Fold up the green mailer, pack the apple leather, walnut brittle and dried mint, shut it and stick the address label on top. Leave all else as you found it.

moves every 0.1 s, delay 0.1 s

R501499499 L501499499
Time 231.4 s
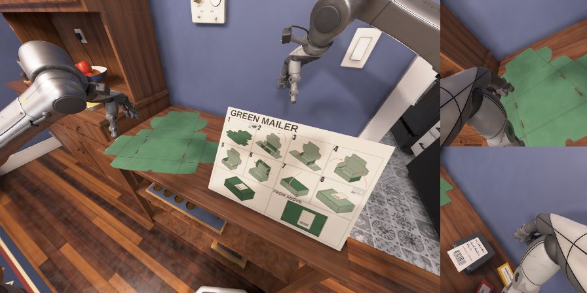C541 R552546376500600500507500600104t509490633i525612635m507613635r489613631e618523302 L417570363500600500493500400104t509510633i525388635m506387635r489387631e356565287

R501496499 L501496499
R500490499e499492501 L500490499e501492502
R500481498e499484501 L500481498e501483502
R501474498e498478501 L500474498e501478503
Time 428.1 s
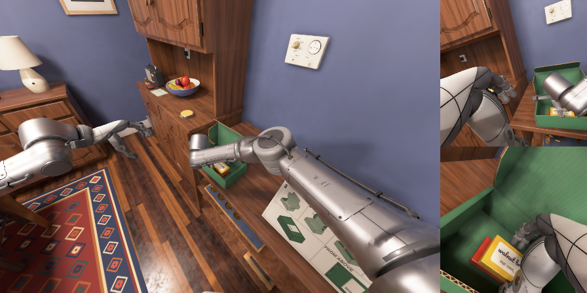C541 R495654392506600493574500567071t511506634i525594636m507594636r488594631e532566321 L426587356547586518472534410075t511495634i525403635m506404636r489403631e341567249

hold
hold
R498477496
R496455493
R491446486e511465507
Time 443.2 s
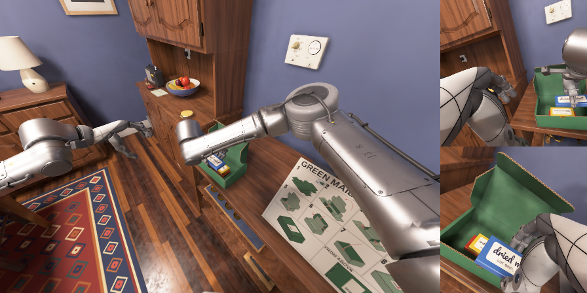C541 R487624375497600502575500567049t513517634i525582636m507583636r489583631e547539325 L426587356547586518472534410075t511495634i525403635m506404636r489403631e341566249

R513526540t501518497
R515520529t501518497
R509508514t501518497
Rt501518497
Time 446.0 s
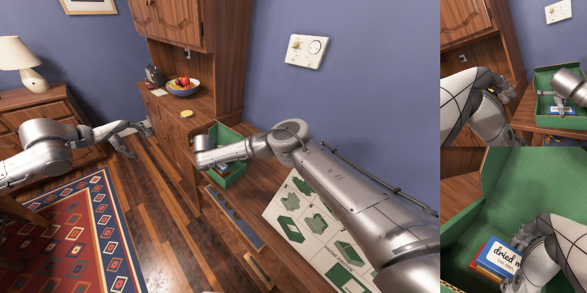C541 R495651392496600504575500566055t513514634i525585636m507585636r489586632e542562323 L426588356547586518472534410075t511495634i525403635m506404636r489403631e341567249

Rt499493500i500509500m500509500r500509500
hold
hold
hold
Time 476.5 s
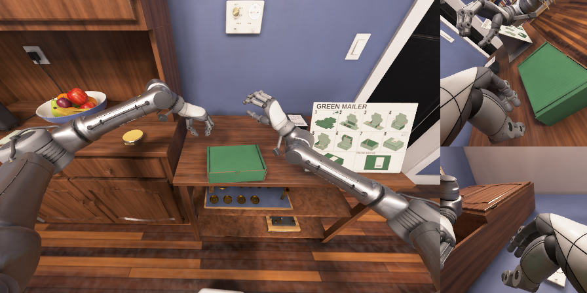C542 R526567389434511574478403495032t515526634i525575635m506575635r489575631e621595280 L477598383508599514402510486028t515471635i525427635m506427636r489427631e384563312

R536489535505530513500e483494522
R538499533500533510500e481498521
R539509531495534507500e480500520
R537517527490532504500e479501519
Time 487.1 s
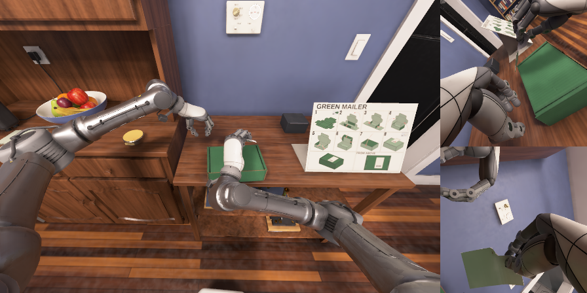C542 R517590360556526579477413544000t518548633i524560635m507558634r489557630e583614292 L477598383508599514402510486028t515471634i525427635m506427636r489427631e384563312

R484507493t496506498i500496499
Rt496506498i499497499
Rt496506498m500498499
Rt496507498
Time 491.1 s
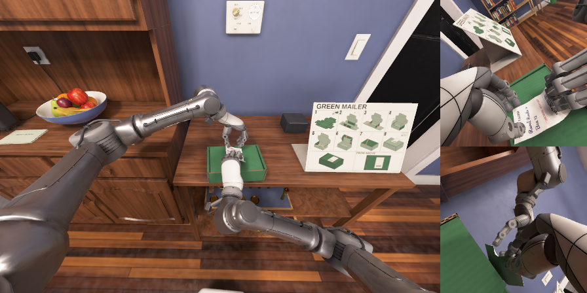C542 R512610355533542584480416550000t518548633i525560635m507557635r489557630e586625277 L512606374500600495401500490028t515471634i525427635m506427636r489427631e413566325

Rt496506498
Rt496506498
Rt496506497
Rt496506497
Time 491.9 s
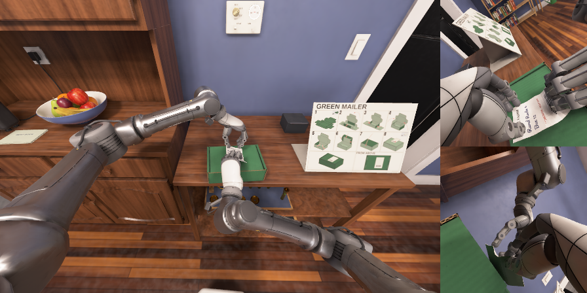C542 R511610355533542584480416550000t518547634i525560635m507557635r489557630e586625277 L512608374501600494401500490028t515471634i525427635m506427636r489427631e413566325

Rt496507498 L500515497
Rt496506497 L498514498
Rt496507497 L497514498
Rt496507497 L496513499
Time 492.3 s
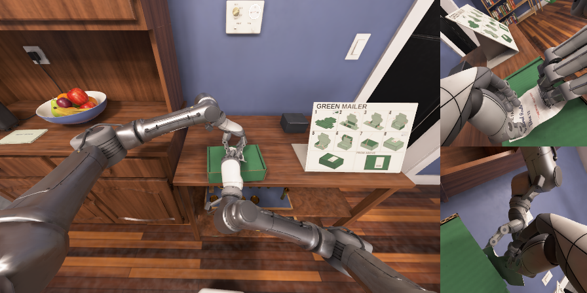C542 R511610355533542584480416550000t518548634i525560635m507558635r489557630e586625277 L512613374501600495401500490028t515471634i525427635m506427636r489427631e413569325

Rt496508497i499495498 L495517499
Rt496509497m499497499 L496518499
Rt497508497 Lt499503501m500503500
Rt499502499i500499499m500499499 Lt499504501
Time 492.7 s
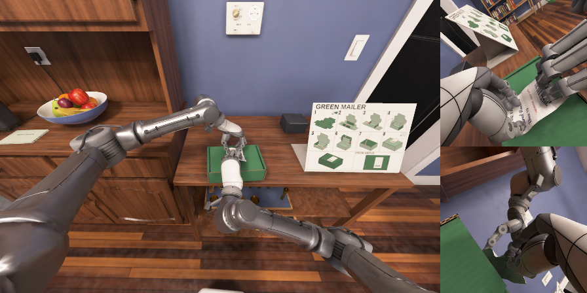C542 R511610356533542585480415550000t518548634i525560635m506558635r489557630e586626278 L511614375501600496401500490027t515469633i525427635m506425635r489427631e412570326

R500500499t500499500i500501500m501500500 Lt499500500i500502500m500501500r500503500
R500499499m501501500r500501500 Lt500495499i500504499m500502499r500505500
R500498499t500498500i500501500m500501500r500502500 Lt500495499m500502500
Ri500501500m500502500r500502500 Lt500494499i500503499m500503500
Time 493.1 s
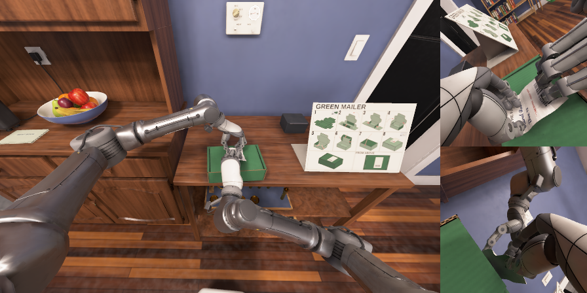C542 R511610356533542585480416550000t518547634i526561635m507559635r489558630e586625278 L511614375500600496401500490026t516469633i525429635m507424634r489429631e412570326

Rt499496500i500503500m500503500r500504500 Lt500493499i499502499m500504500
Rt498490500i500507500m500507500r500507500 Lt500492499i499502500m500505500
R500501499499500501500t497484500i500510500m500509500r500510501 Lt500491499i500502500
R501500500493500503500t497482500m500508500r500509501 Lt500490498i500502500
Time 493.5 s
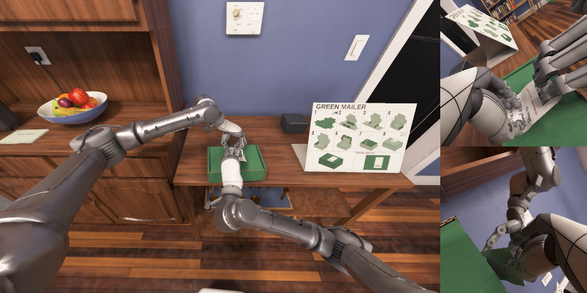C542 R511609356533542585480416550007t517542633i526566635m507564635r489564630e586625278 L511614375501600496401500490023t516467633i524433634m507423634r489431631e412570326

R502499501486500504500t497483500i499504500 Lt500490498i500502499m499506500
R503499501483500504500t497485500i499500500 Lt500494499i500499500m500506500
R503500500482500505500t498487501 Lt499499500i500497500m500505500
R503500499483500505500 Lt499499500i500497501
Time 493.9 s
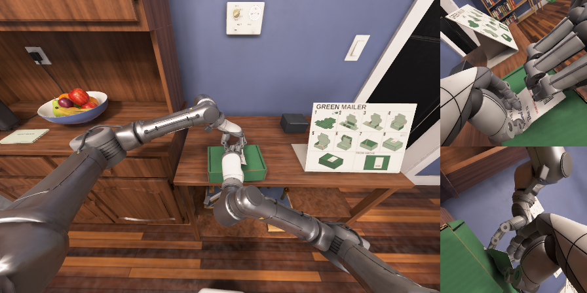C542 R512609357530558575485425564023t516531632i525571635m507570635r489571631e585624281 L511614375501600496401500490022t516466632i524434634m507422635r489431631e412570325

R502499498483500505500t498489502
R502499496485500504500t498490502 Lt499498500
R501500494487500503500t499492502 Lt500497500i500501500
R500500494489500502500t501506500 Lt500494499r500495500
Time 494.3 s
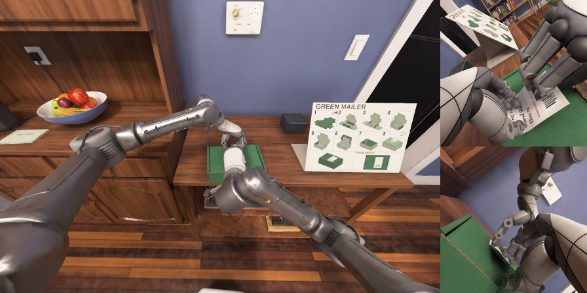C542 R512610356525575561489440579033t514521634i525571635m507570635r489571631e581622284 L511614375501600496401501490023t516468633i524431634m507426634r489431631e412570325

R499501494492500502500t502509500 Lt500493499i500502500
R499501492495500501500t501509500 Lt500492499m500502501
R499501491 Lt500491498i500503499
R499501494 Lt500491498m499503501
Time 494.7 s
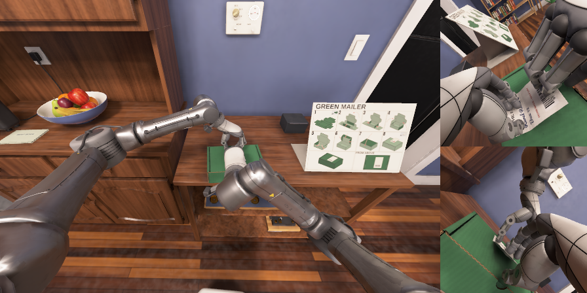C542 R512610352524582553490448585025t515529634i525571635m507570635r489571631e579622286 L511614375501600496401501490022t516467633i524432635m507426634r489427631e412570325

Lt500494499i500502499
Lt499500501i500500501m500501502
Lt498504501i500498501m500499502
Lt498506502i500497501
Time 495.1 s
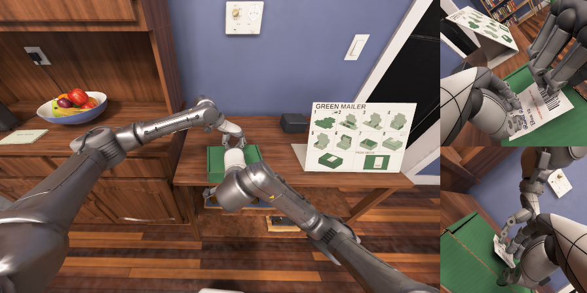C542 R511610351524582553491448585024t515531634i525571635m507570635r489571631e579622285 L511614375502600496400502490013t517460632i524434634m507428633r489427631e412570325

Lt498507502i501496501
R498501500 Lt498508502
Lt498509502i501495501
hold
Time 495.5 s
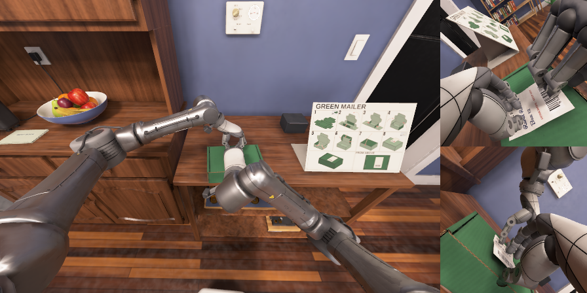C542 R511610351524582553491448585024t515531634i525571635m507570635r489571631e579622285 L511614375502600496401502490013t517460631i524434634m507428633r489427631e412570325

R499502500 Lt498510503
hold
Lt498508502
R501501491503501500500e500506492 Lt498508502i500497501
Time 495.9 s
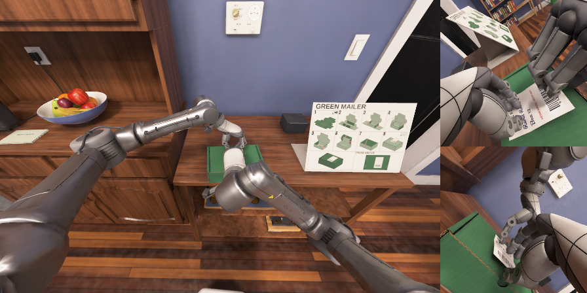C542 R511610351524582553491448585024t515531634i525571635m507570635r489571631e578622285 L511614375502600496401502490014t517460631i524433633m507428633r489427631e412570325

R504501474507504501500e498519476
R506505463511506501500e500524467 Lt498507502
R505512462514508500500e503523463 Lt498506502
R503522473516509500500e500526455 Lt498506502i500498501m500500502
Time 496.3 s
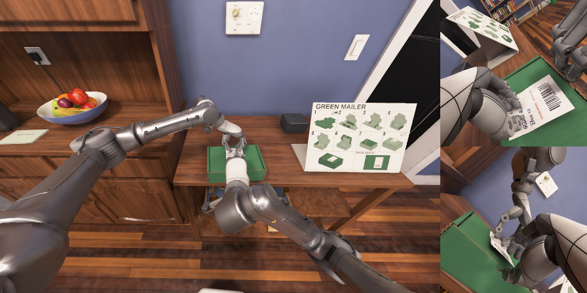C542 R513611341525576560496439579024t515531634i525571635m507570635r489571631e578629277 L511614375502600496401502490014t517460631i524433633m507427633r489427631e412570325

R500533488517510501500e499523456
R498536501514508500500e500513472
R497528509509504499500 Lt498506502
R498516512504502500500 L496514496
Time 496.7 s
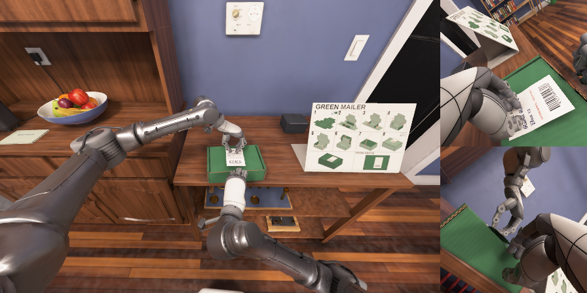C542 R514622338533563571506424565023t515531634i525571635m507570635r489571631e577639259 L511615375502600496401502490014t517460631i524433634m507427633r489427631e412571325

R499508510 L496514491t498507502i500497501
R499502508 L497514486t498507502
R498501507i501503501 L498514482
R498502508i501506502 L499514482t498507502
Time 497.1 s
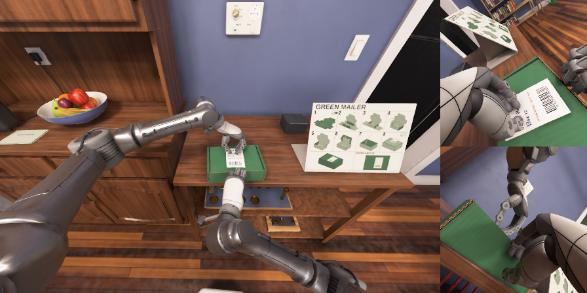C542 R514624341533561572507422563021t515531634i524566633m507570635r489571631e577639259 L511615373502600496401502490014t517461632i524432634m506429633r489427631e411571324

R499502509i502509504 L499515482i501497501
R499503511i503512504m500502501 L499515483t498507502
R499504512i503515505 L499514484m500497502
R499504513i504518505m500505502 L500514484
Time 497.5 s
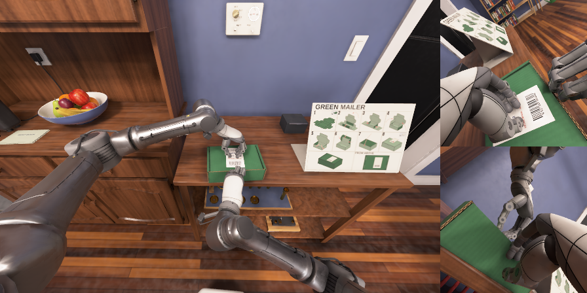C542 R514624344533561572507422562016t515531635i523560633m507567634r489571631e577638261 L511615368501600496401501490016t517463632i524432634m506430633r489427631e408572324

R499503513i503519504 L500513484
R500502510i503521504m500505502 L500513486t499504501
Ri503522504 L500513490t499503501i500499501m500498502
R501502506i504524504 L499513494t499502501i500500501r500506500
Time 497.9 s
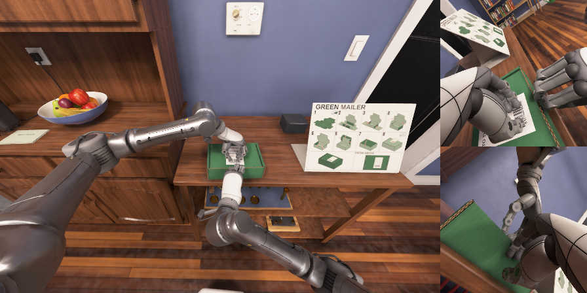C542 R513624347533561572507422563018t515531635i524562634m507569635r489571631e576637263 L512615363501600496401501490017t516464632i524431634m506430633r489427631e407573323

Ri504525504m500504502 Lt499501501
Ri504525503
Ri503526503m500503501 Lt499503501m501497502
Ri503526503 Lt499504501i501498501
R501499499i503526503 L500506496m501496502
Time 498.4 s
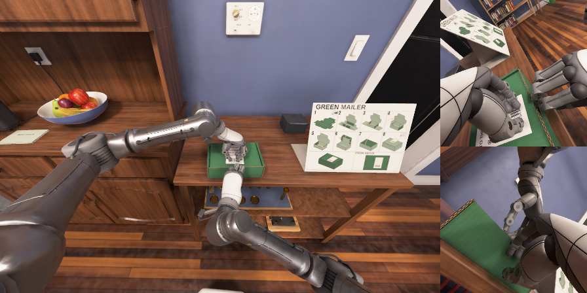C542 R513625347533561572507423563021t515531634i525566634m506572636r489571631e576637262 L512615363501600496401501490016t516464632i524432634m506431633r489432631e407573323

R501495492i503527503 L501495498t499505502
R502488486500503498500i502524501m500499499 L498478498t498508503i501494502m500493503r500496501
R504479481500507497500i500505500m500498499 L491460496t496521503i501480503m500481503r500481504
R506471481500511495500t499496500i498488499m500501499r500504500 L478454492t495533501i500466502m500469502r500463502
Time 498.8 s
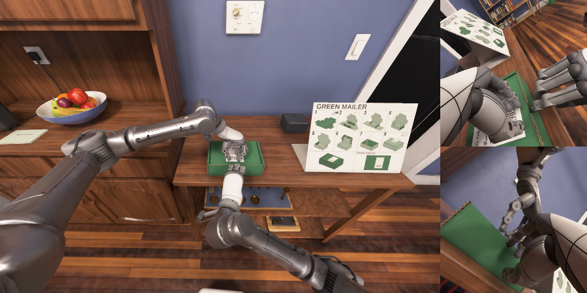C542 R514622343534561571507423563035t515531634i528592637m506573636r489571631e576638260 L511612362501600495401500490025t515469634i525429636m507426635r489432631e406570322

R507467485499512495500t499493500i498486499m500506500r500507500 L465461489t495534498i500465498m500467499r500462499
R509467490499513495500t498490500i498493498m500509500r500510500 L457469487t496524496i499477496m500477497r500474497e472483490
R511468493500513494500t498489500i499503499m500511500r500511500 L453473486m500489498r500488497
R513467493500513494500t498489500i500508500m500511500r500511500e475497510 L454475486i500494498
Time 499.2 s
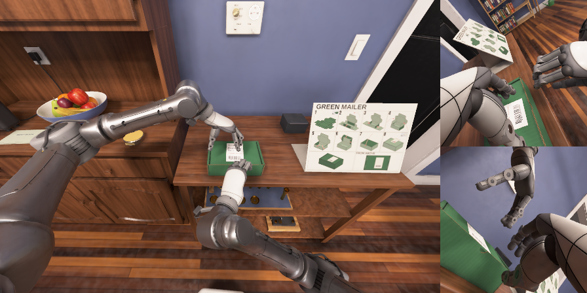C542 R518610338548560564512423562038t514525635i525580636m506578636r489578631e567638263 L499595358501600495401500490097t509505634i525393637m507391636r489391633e395561319

R513467493499512494500t498489499i500510500m500511500r500511500e471500504 L457477487
R510474494500510496500t498489499i500511500m500511500r500511500e475500502 L468482490
R505487496t498489500i500511500m500511500r500511500e488498504 L484491494
Rt498489500i500511500m500511500r500511500
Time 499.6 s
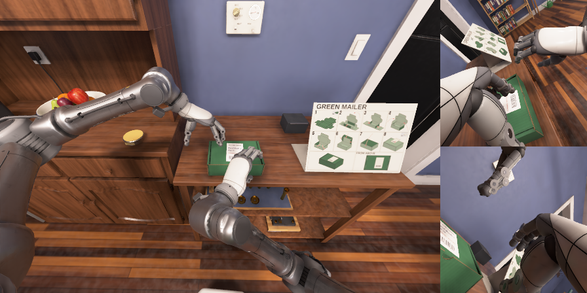C542 R524596336562557554517423561064t512511634i525591636m506591636r489592631e556638265 L482586354501600496401501490104t509510633i524391636m507387635r489387631e381554311

R502501499500500499500t498489500i500511500m500511500r500511500
Rt498489500i500510500m500511500r500511500
Rt498489499m500511500r500510500
Ri500506499
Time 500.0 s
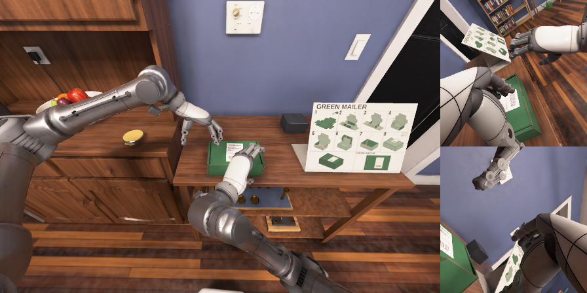C542 R524596336563556554517422561093t510496634i525606636m507606636r489606632e555638264 L481585353500600495401500490104t509510633i524391636m507387635r489387631e380554310

hold
hold
hold
hold
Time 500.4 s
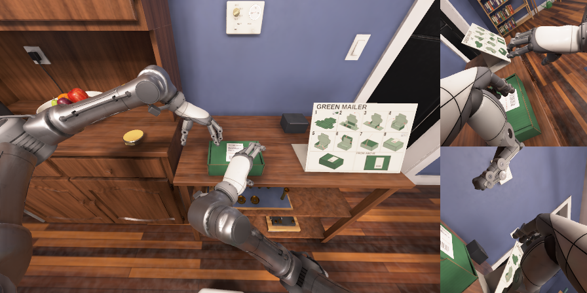C542 R524596336563556554517422561104t509490633i525612635m507613636r489613632e555638264 L481585353500600495401500490104t509510633i524391636m507387635r489387631e380554310

hold
hold
hold
hold
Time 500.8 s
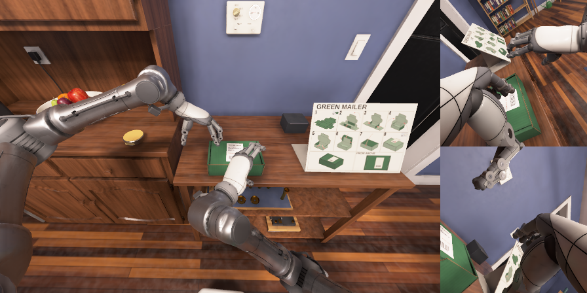C542 R524596336563556554517422561104t509490633i525612635m507613636r489613632e555638264 L481585353500600495401500490104t509510633i524391636m507387635r489387631e380554310

hold
hold
hold
hold
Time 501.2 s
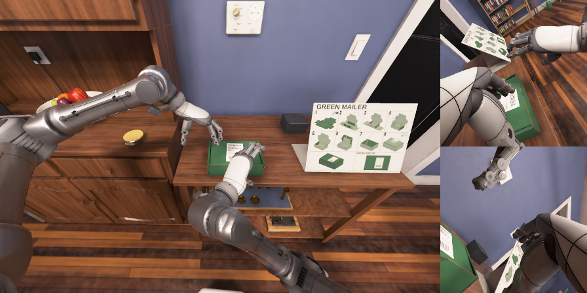C542 R524596336563556554517422561104t509490633i525612635m507613636r489613632e555638264 L481585353500600495401500490104t509510633i524391636m507387635r489387631e380554310

done
